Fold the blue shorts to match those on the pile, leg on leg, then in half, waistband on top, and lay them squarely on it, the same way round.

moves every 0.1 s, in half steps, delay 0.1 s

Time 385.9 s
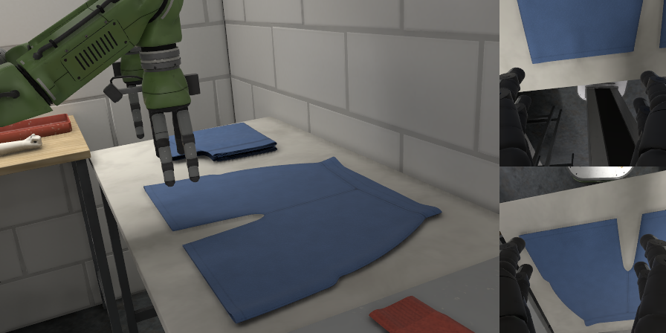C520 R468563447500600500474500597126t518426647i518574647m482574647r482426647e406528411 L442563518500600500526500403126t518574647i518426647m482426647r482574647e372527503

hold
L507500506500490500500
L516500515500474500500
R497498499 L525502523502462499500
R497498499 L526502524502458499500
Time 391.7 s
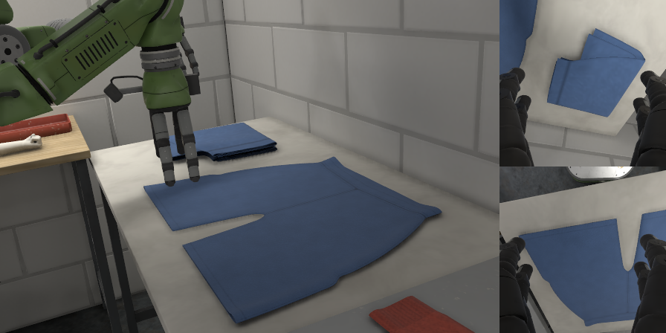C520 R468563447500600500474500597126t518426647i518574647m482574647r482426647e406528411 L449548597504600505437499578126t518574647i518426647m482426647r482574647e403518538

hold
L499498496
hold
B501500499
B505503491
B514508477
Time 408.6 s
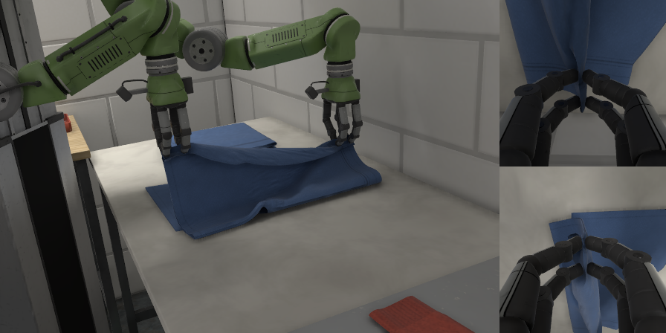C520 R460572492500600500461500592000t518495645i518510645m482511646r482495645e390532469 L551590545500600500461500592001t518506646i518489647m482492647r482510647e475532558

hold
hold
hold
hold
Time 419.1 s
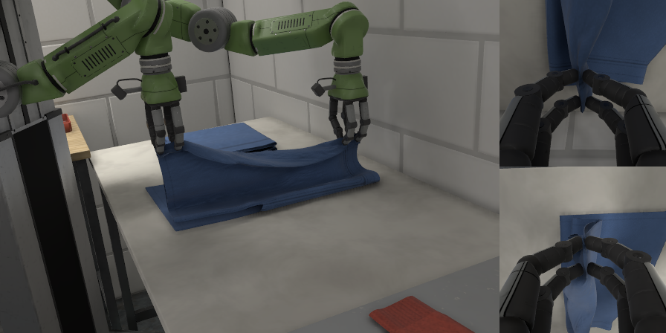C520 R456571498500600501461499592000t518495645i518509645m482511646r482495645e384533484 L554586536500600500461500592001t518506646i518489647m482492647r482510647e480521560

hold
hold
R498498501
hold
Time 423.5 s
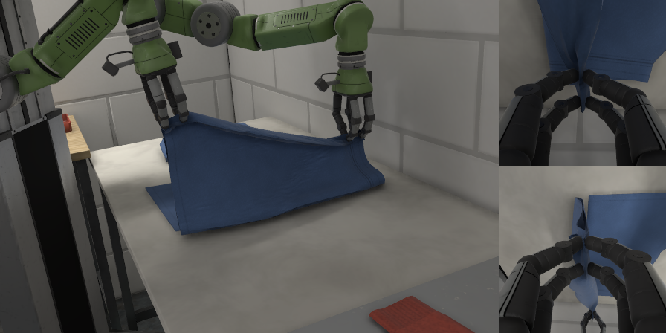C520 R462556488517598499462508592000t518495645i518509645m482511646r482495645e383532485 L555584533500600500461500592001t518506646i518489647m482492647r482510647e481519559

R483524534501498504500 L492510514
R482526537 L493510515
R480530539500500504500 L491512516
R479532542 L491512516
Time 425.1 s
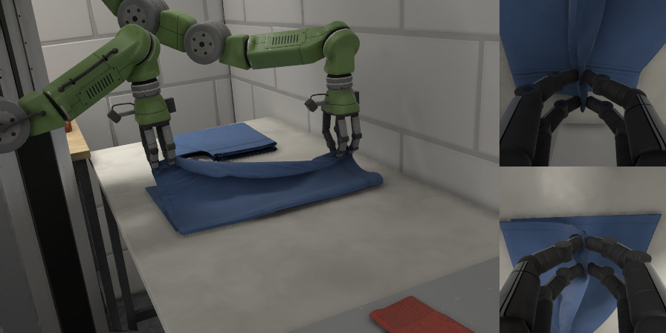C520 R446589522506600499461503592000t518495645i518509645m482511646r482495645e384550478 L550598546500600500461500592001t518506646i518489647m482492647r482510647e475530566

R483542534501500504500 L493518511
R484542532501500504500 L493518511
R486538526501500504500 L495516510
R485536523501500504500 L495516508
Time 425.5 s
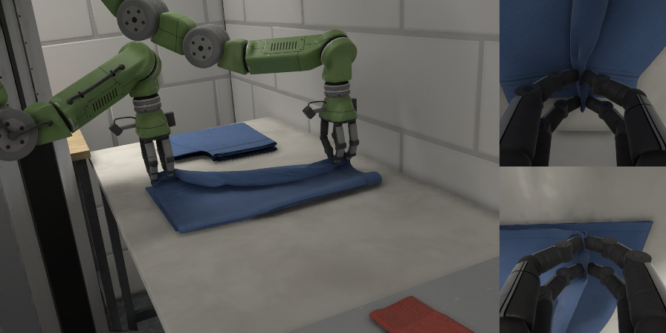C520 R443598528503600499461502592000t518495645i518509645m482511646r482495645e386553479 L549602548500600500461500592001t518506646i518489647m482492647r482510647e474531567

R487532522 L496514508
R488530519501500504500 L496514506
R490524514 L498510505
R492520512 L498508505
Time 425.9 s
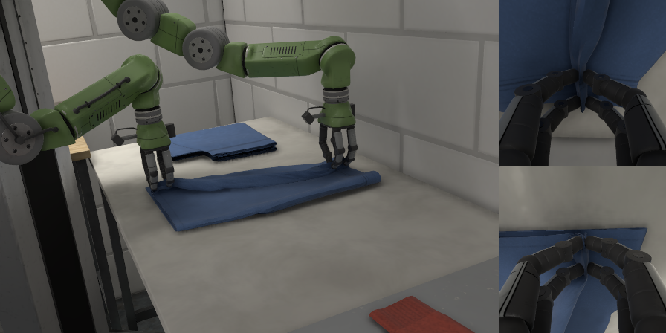C520 R441605533501600500461501592000t518494645i518509645m482511646r482495645e387555479 L548606549500600500461500592001t518506646i518489647m482492647r482510647e474532567

hold
hold
hold
R496500500t500521487i500468479m500464476r500533477 Lt500475484i500537475m500537473r500463475
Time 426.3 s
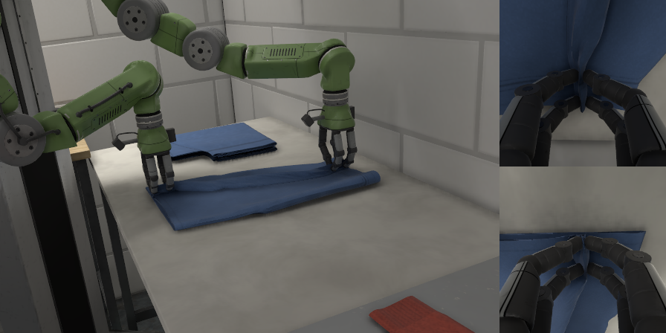C520 R441606534501600500461500592000t518494645i518509645m482511646r482495645e387555479 L548607549500600500461500592002t518506646i518489647m482492647r482510647e474532568

Rt500496498i500493495m500490493r500505495 L498498501t500501497i500511493m500509492r500490493
Rt500468503i500528502m500526501r500469502 Lt500530502i500475501m500472501r500526501
R496500500t500462503i500541502m500539501r500456502 Lt500542500i500461500m500459500r500540500
Rt500463501i500541502m500540501r500456501 Lt500539499i500458500m500457499r500542500
Rt500482499i500521500m500522499r500477499 Lt500518498i500478499m500477498r500522499
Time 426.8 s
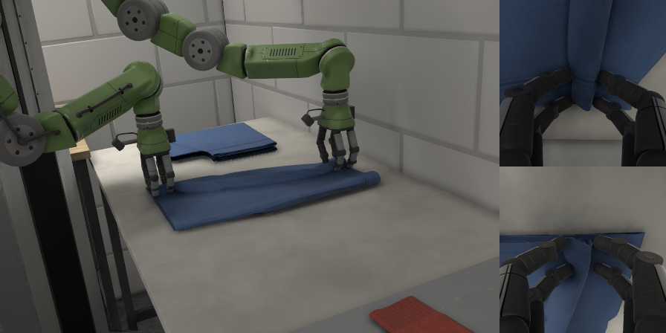C520 R440607534500600500461500592071t518456648i518543647m482543648r482457648e387555479 L548606550500600500461500592073t518546647i518457647m482457647r482544647e474532568

Ri500507499m500507499r500493499 Li500493499m500493499r500507499
Lt500499500
Lr500499500
L496498501
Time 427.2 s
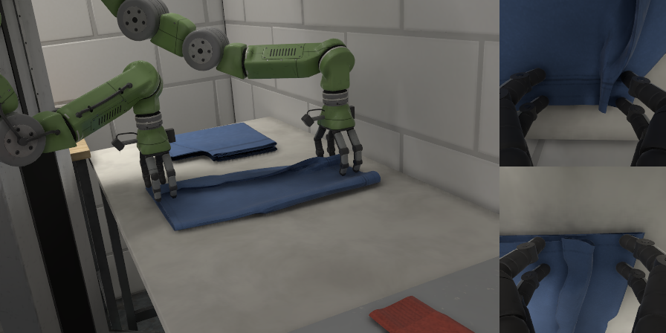C520 R440607534500600500461500592084t518450647i518550647m482550647r482450647e387555479 L548607550500600500461500592084t518550646i518450646m482450646r482550646e474532568

hold
R496498501 L497498503
R497498503
hold
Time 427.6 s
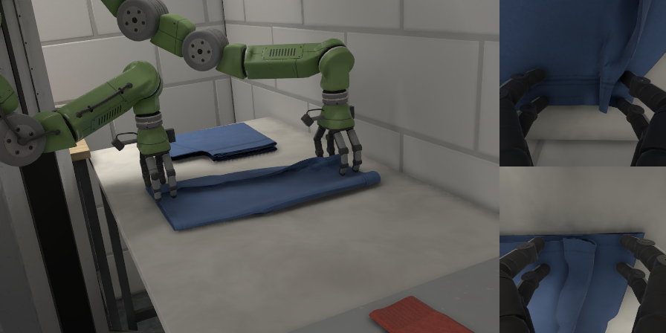C520 R440607534500600500461500592084t518450647i518550646m482550647r482450647e387555479 L548606550500600500461500592084t518550646i518450646m482450646r482550646e473533568

L496498501
R498500501
R496500501
L498498501
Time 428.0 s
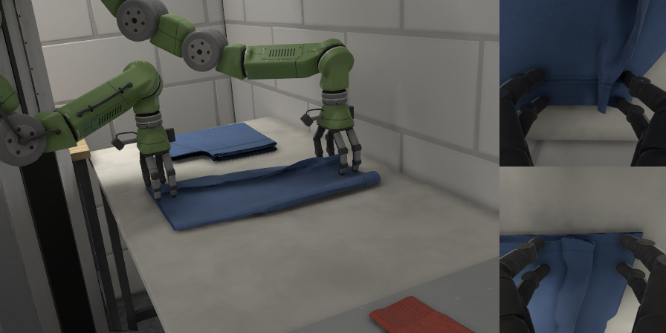C520 R440607535500600500461500592084t518450647i518550646m482550647r482450647e387555479 L548607550500600500461500592084t518550646i518450646m482450646r482550646e473533568

L499498503
R499498503 L497498503
hold
hold
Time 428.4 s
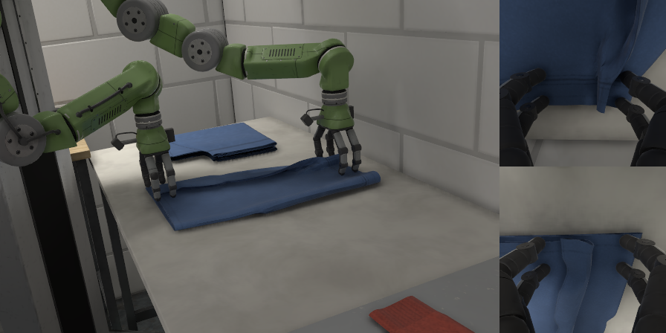C520 R440606535500600500461500592084t518450647i518550646m482550647r482450647e388555480 L547607551500600500461500592084t518550646i518450646m482450646r482550646e473533568

R496500501 L498496501
hold
L497498503
R498498501
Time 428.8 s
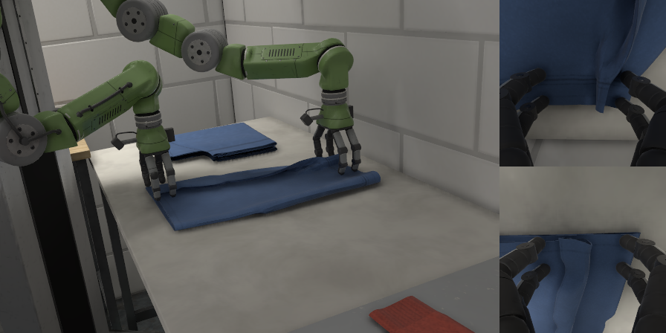C520 R440606535500600500461500592084t518450647i518550646m482550647r482450647e388555479 L547606551500600500461500592084t518550646i518450646m482450646r482550646e473533568

hold
R497500503
L496498501
hold
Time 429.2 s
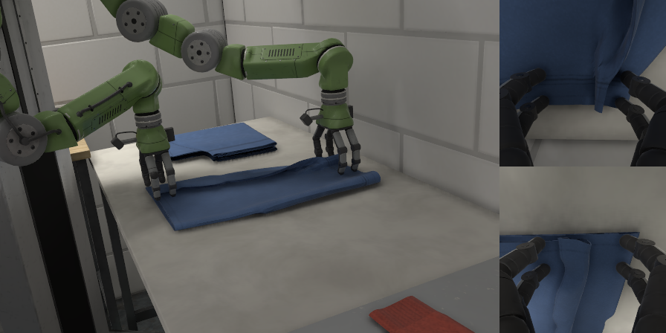C520 R440606536500600500461500592084t518450647i518550646m482550647r482450647e388555480 L547606551500600500461500592084t518550646i518450646m482450646r482550646e473534568

R498498501 L497498503
hold
R496498501
L496498501
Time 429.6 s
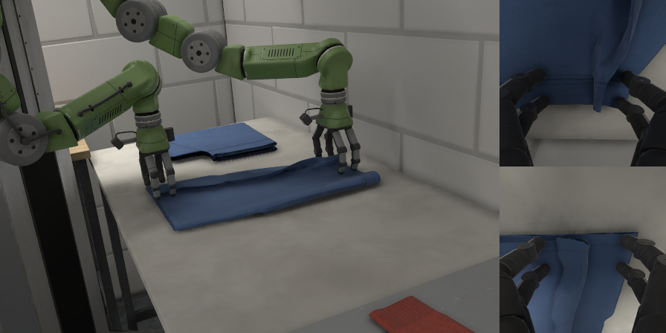C520 R439606536500600500461500592084t518450647i518550646m482550647r482450647e388555480 L547606552500600500461500592084t518550646i518450646m482450646r482550646e472534569

R498500501
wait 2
R498498501
hold
R500500504501500502500 L497500503
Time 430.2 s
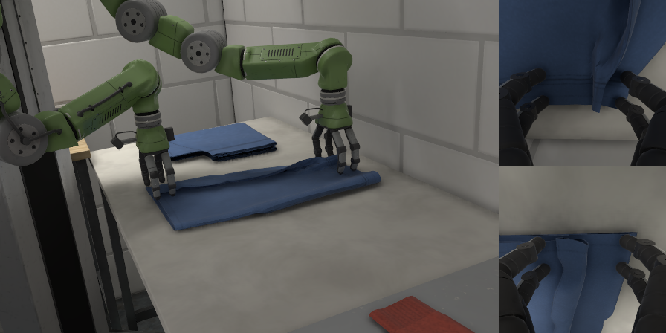C520 R439606536500600500461500592084t518450647i518550646m482550647r482450647e388555480 L547606552500600500461500592084t518550646i518450646m482450646r482550646e472534569

R500502511503500503500 L495502508
R499502513505500502500 L492502514503500501500
R495502515507500502500 L491502516
R493502515507500502500 L491502516504500500500
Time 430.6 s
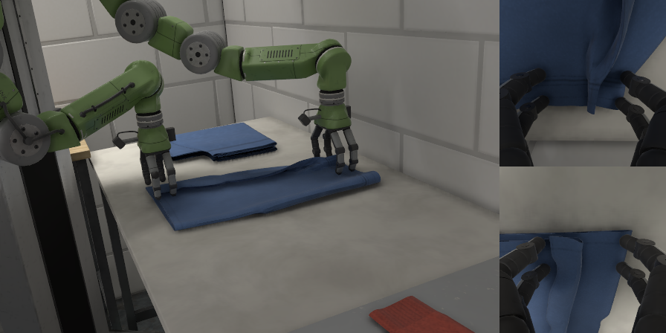C520 R439607539498600504461496592084t518450647i518550646m482550647r482450647e389556481 L546607555499600501461498592084t518550646i518450646m482450646r482550646e471535570

R491500516508500504500 L489500517504500500500
R492496518510500503500 L490496519505500502500
R490494519510500503500t500501500 L491496521
R490494519510500503500 L489498521503500503500
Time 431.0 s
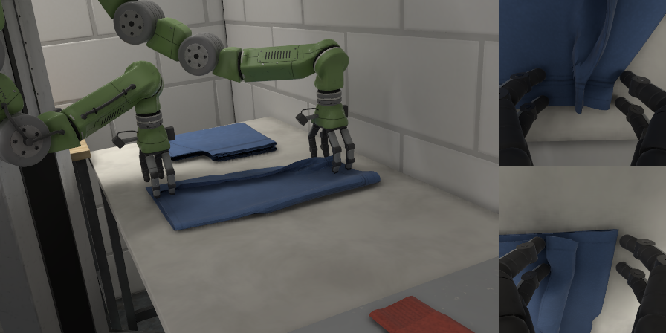C520 R438606543496600509461490592084t518450647i518550646m482550647r482450647e389556481 L544607558498600504461496592084t518550646i518450646m482450646r482550646e470536571

R490496519510500505500 L489498521505500502500
R491496521510500505500 L489496521505500502500
R491494521510500505500 L489496521505500502500
R489494521510500505500 L488496524504500500500m500501500
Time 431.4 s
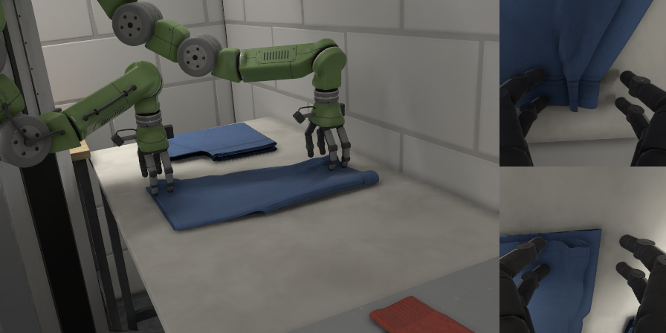C520 R436606547493599516461483591084t518450647i518550646m482550647r482450647e389557481 L542607562497600507461492592084t518550646i518449646m482450646r482550646e469537572

R488494519510500505500 L488496524504500500500
R490496519510500503500 L488498524505500502500
R490496519510500503500 L489496521505500502500
R490496519510500505500 L489496521505500502500
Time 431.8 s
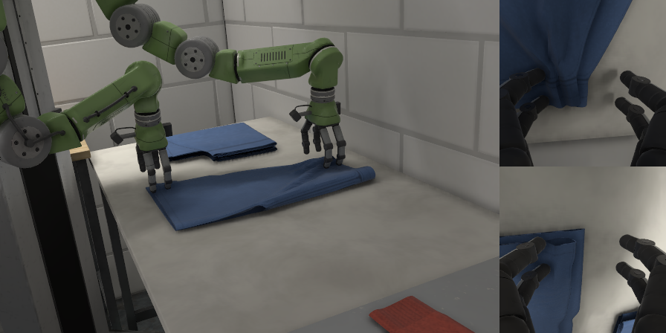C520 R434605551491597522462476589084t518450647i518550646m482550647r482450647e389557481 L540606567496599510461489592085t518550646i518449646m482450646r482550646e467538573

R490494519510500505500 L491496521505500502500i500502500
R492494518510500503500 L491496521505500502500
R491494516508500504500 L490496519i500502500
R491496516508500504500 L490496519504500500500t500500501i500502501
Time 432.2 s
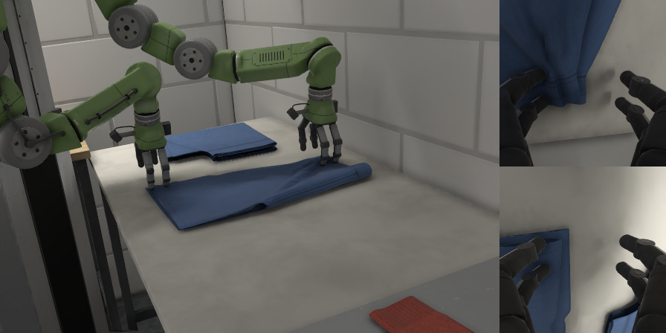C520 R432603555488595529463469587084t518450647i518550646m482550647r482450647e389557481 L539606572495599513461486591084t518550646i518450646m482450646r482550646e466538575

R491496516508500504500 L489498517505500502500
R492496514508500504500 L490496514i500500501
R493496511507500502500 L492496514503500501500
R495498508504500500500 L493498511503500501500i500500499
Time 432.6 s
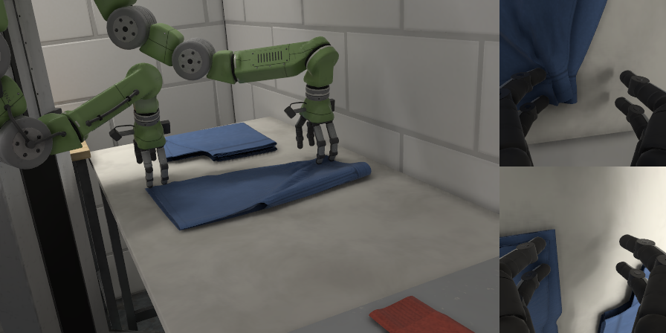C520 R431603558486593533464464586084t518450647i518550646m482550647r482450647e389558481 L537605575494599515462484591084t518550647i518450647m482450646r482550646e465539576

R495498504503500501500
hold
Li500501500
hold
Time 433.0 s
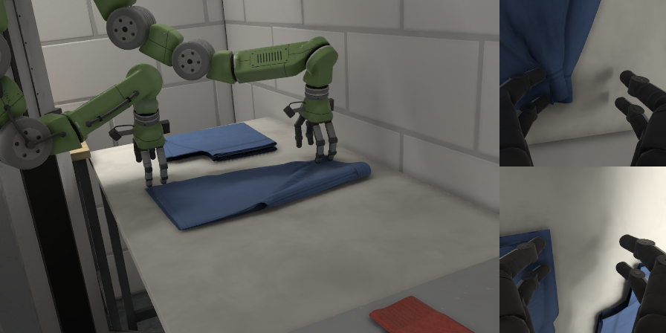C520 R431603559485593534464463585084t518450647i518550646m482550647r482450647e389558481 L537605576493598516462483591084t518550647i518450646m482450646r482550646e465539576

hold
hold
R499500498
L497498499
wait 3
R497492499497500499500 L497492499499500498500i500501501
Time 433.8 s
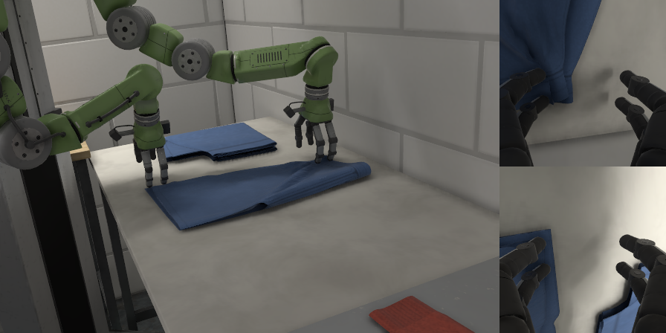C520 R431603559485593534464463585084t518450647i518550646m482550647r482450647e389558481 L537605576493598516462483591084t518550647i518450646m482450646r482550646e465539576

R499482498495500498500 L497484499
R500474496492500496500 L499478498497500499500
R502470493492500495500 L499472498495500498500
R504466488490500495500 L497468497495500498500
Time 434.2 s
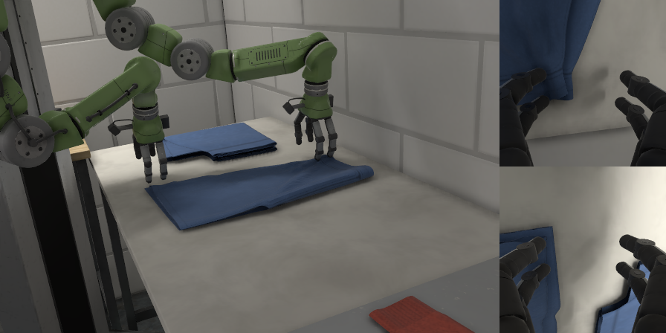C520 R432598558488595530463467587084t518450647i518550646m482550647r482450647e390557482 L537601575494599514461485591084t518550647i518451647m482450646r482550646e464539576

R504464483488500496500 L497464497495500498500i500500499
R509462478487500494500 L498462494495500498500
R512462470485500495500 L495464493493500498500
R516462462485500495500 L495462491493500498500i500499500
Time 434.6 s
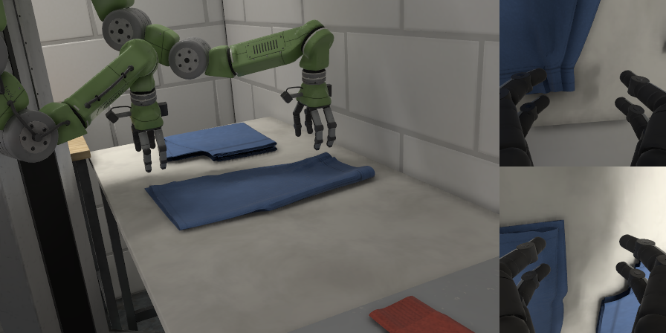C520 R434591553491597522462477590084t518450647i518550646m482550647r482450647e392555484 L536594574496599510461489592083t518550647i518451646m482450646r482550646e462538577

R519464459485500493500 L494460489493500498500
R521466454485500493500 L493462488495500498500
R524468449485500495500e494458496 L493462488495500498500e499498498
R526470443485500495500 L491464486495500498500
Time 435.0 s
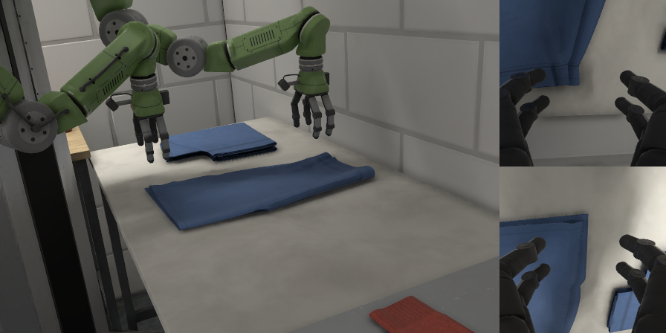C520 R438583543495599512461487591084t518450647i518550646m482550647r482450647e392549484 L536587572498600506461494592084t518550647i518450646m482450646r482550646e461537577

R526474443487500494500 L491466486493500498500
R525478446487500494500 L491472486495500498500
R524480449489500493500 L493472488495500498500
R520484456490500495500 L494478489
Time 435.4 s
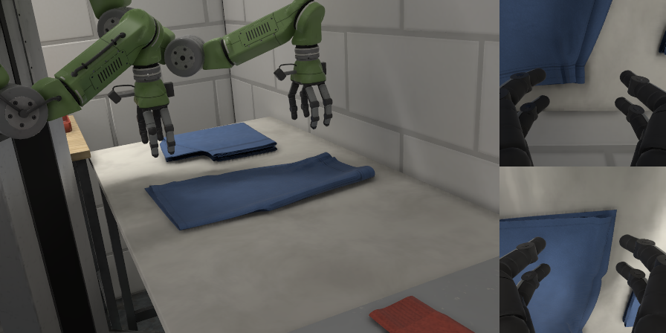C520 R444579532499600504461496592084t518450647i518550646m482550647r482450647e390542482 L534580569500600501461499592084t518550647i518450646m482450646r482550646e460536577

R516488464492500496500 L495484491497500499500
R509492479 L496490495
hold
L498498501
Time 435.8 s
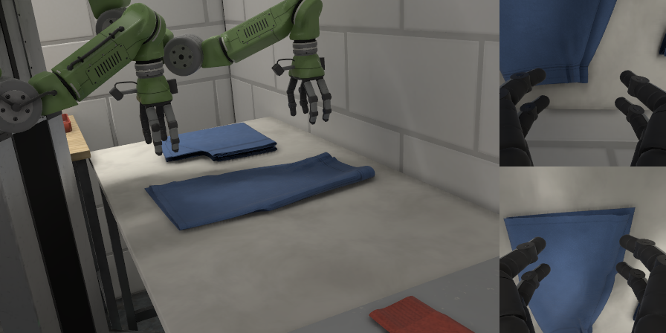C520 R447577527500600501461500592084t518450647i518550646m482550647r482450647e389540482 L534578568500600500461500592084t518550647i518450646m482450646r482550646e460536577

hold
hold
B502496506
B504489518
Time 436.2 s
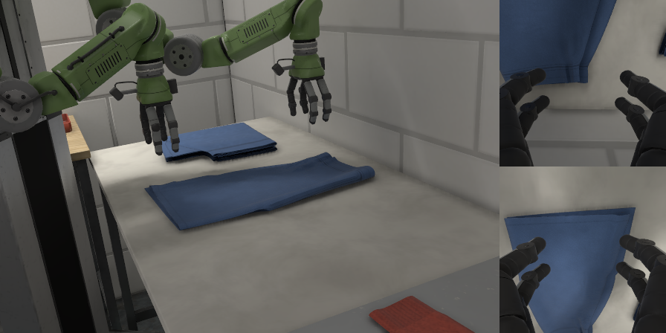C520 R447577527500600500461500592084t518450647i518550646m482550647r482450647e389540482 L534578568500600500461500592084t518550647i518450646m482450646r482550646e460536577

B508480532
B511473544
B515466554
B518461564
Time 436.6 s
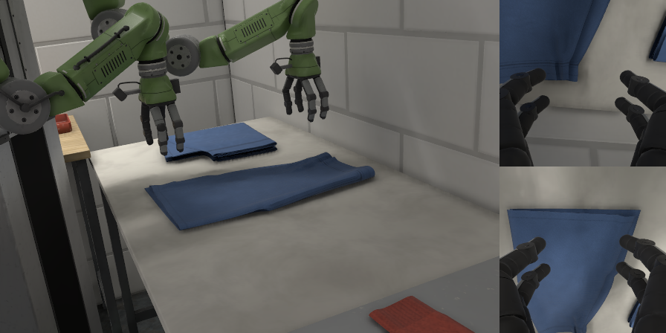C520 R450577523500600500450500587084t518450647i518550646m482550647r482450647e398540472 L531578575500600500450500587084t518550647i518450646m482450646r482550646e457536574

B521456572
R500500500 B522453577
B522452579
B523451581
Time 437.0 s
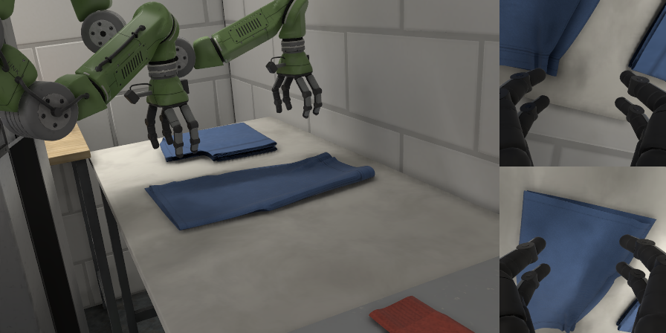C520 R457577518500600500433500574084t518450647i518550646m482550647r482450647e417540456 L526578585500600500433500574084t518550647i518450646m482450646r482550646e453536569

B523453579
B522454576
B519458570
B517462562
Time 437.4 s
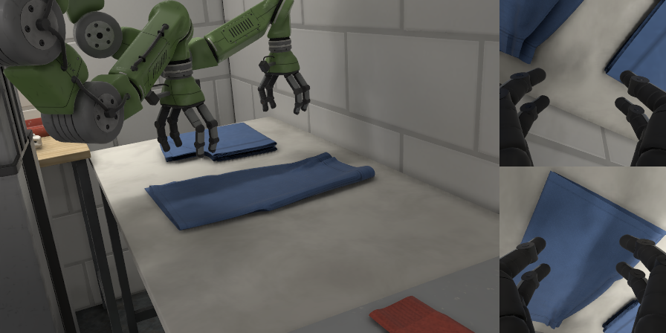C520 R466577513500600501418500558084t518450647i518550646m482550647r482450647e440540446 L518578594500600500418500558084t518550647i518450646m482450646r482550646e450536563

B514469552
B511475541
B507483528
B503491514
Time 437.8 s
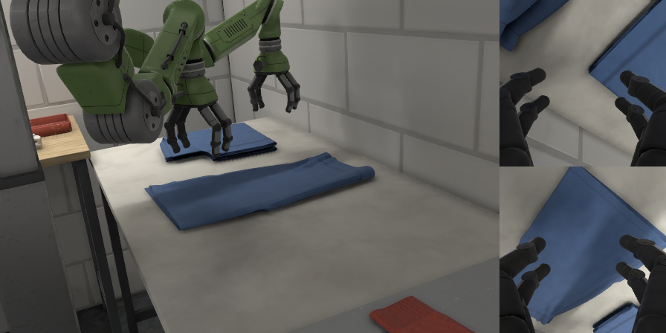C520 R471577512500600501412500547084t518450647i518550646m482550647r482450647e454540441 L513578599500600500412500547084t518550647i518450646m482450646r482550646e449536559

hold
hold
hold
hold
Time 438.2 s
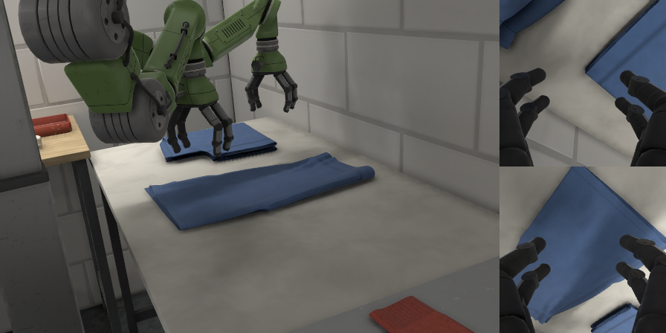C520 R470577513500600500411500546084t518450647i518550646m482550647r482450647e454540441 L511578600500600500411500546084t518550647i518450646m482450646r482550646e449536559

hold
R503500497i500499500 Li500501500m500501500r500499500
R507500497500498500500t500506500i500494500m500494500r500506500 L502498493500504500500t500494499i500506500m500507500r500493500
R512498498500496500500t500511500i500488500m500489500r500512500 L501498491500510500500t500488499i500512500m500512500r500488500
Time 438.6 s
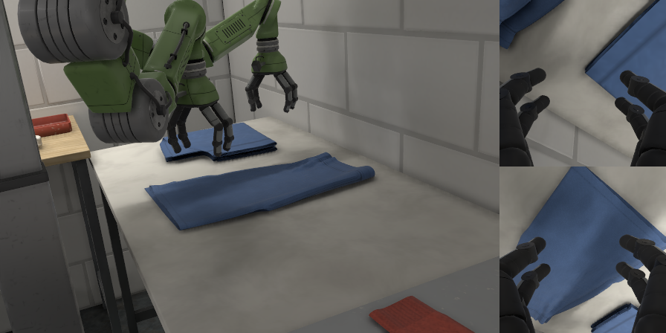C520 R471577512500600500411500546081t518452647i518548646m482549647r482451647e454540441 L512578599500600500412500547081t518549647i518452646m482452646r482548646e449536559

R519498499500494500500t500510500i500488500m500488500r500512500 L502500489500514500500t500489500i500512500m500512500r500488500
R523498500500492500500t500507500i500488500m500488500r500512500e499488503 L504500488500516500500t500493500i500512500m500512500r500488500e501502497
R528498500500492500500t500506500i500488500m500488500r500512500e500488504 L507500485500518500500t500493500i500512500m500512500r500488500e502500495
R530500500500492500500t500510500i500490500m500489500r500510500e500490506 L509498484500520500500t500489500i500510500m500506500r500494500e503500497
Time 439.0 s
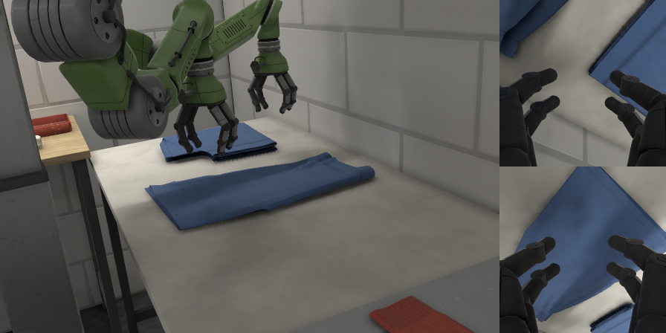C520 R476577512500600500409500542054t518463647i518533647m482534647r482466647e454538442 L513578597500600500418500557054t518536646i518467647m482467647r482533646e449536558

R533500498501490497500t500505500i500495500m500495500r500505500 L508502482500522500500t500494500i500505500m500505500r500495500
R536500499501490497500t500506500i500497500m500497500r500503500 L508500482500522500500t500495500i500503500m500503500r500496500
R537500501500488500500t500504499i500495499m500494499r500506499 L508500482500524500500t500497499i500506499m500506499r500494499
R539500502500488500500t500512496i500483495m500483495r500517495 L510500481500526500500t500487497i500519495m500519495r500481495
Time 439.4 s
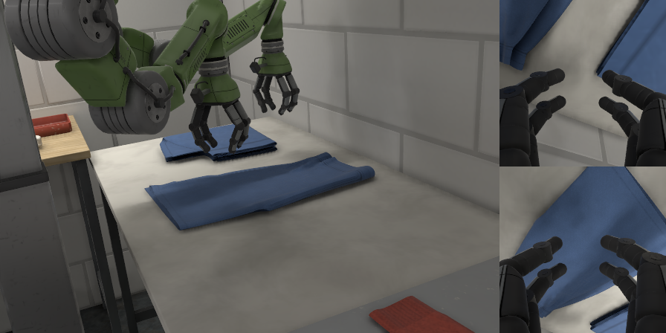C520 R484577513500600500406500535039t518472647i518527646m482527647r482473647e455537445 L515579594500600500428500569039t518528646i518473646m482473646r482527646e450536557

R543500501500488500500t500501500i500500501m500500499r500501500 L511502479500528500500t500497500i500505499m500505499r500495499
R544500503499488498500i500505501m500505501r500495501 L511502479500530500500t500503501i500494501m500495501r500505501
R544502503499486498500i500508502 L511502479500530500500m500490503r500510503
R546502504501486497500r500496501 L513502478500532500500
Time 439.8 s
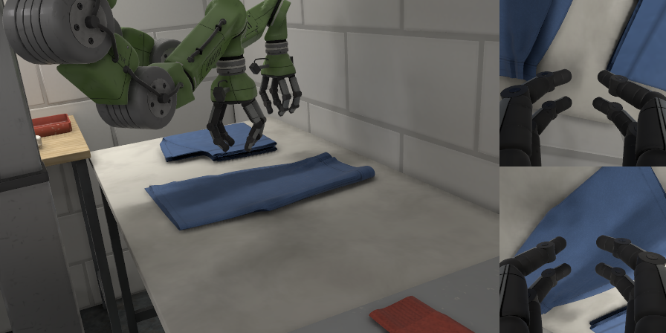C520 R493578514500600500403500526037t518473647i518526646m482526646r482475646e457536449 L518580590500600500444499583035t518526646i518475646m482475646r482525646e451535555

R547502506502486499500 L513504478500532500500
R549504505500486500500 L513504478499534498500
R550504507500484500500 L513504478499534498500
R550504507501484497500 L513506478500534500500
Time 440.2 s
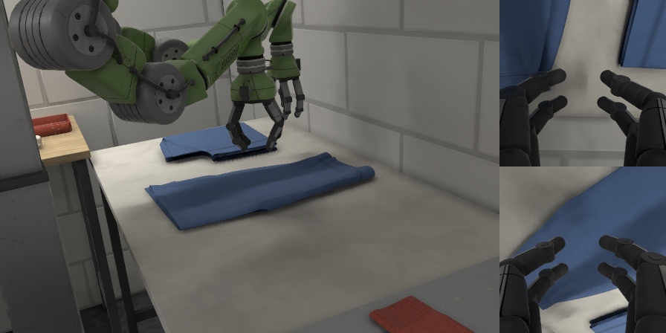C520 R503579515499600500401499515038t518473647i518526646m482526646r482473647e461536454 L521581585500600500465500594038t518527646i518473646m482473647r482527647e452535554

R550504509501484497500 L515506477500534500500
R548506510500484500500 L515506477500534500500
R549508512500484500500 L515506477500536500500
R549508512501484497500 L516506479500536500500
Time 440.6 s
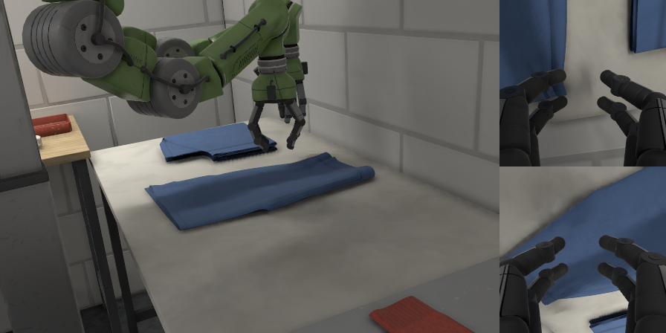C520 R514580517499600500400499504038t518473647i518527646m482526646r482473647e466535460 L525582581500600500490500599038t518527646i518473646m482473647r482527647e454534552

R549508512501484497500 L514508480500536500500
R547508512499484498500 L514508480500536500500
R548508514500484500500 L515508477500536500500
R546510515502484499500 L516508481499536498500
